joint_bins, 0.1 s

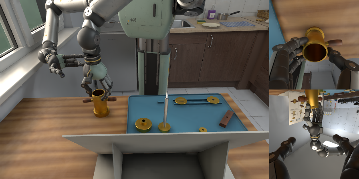R joints 81 84 -123 109 24 49 -20, 479 -250 166, 34 94 0, -94 34 0, 86, tips 0 -53 145, 23 102 129, 0 51 146, -23 102 129. L joints 121 -11 -136 82 -40 37 -71, 547 -64 103, -1 -1 -100, 22 -98 1, 49, tips 0 36 144, 23 -21 146, 0 -31 146, -23 -22 146. Torso joints 741. Base. Camera 1038 292 505, -78 -31 -55, -35 94 -3

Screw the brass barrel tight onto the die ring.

127 127 128 127 129 128 128 175 128 128 128 128 128 128 128 128 128 128 128 128 128 127 127 127 130 129 85 69 128 128 128 128 128 128 128 128 128 128 128 128 129 128 128 128
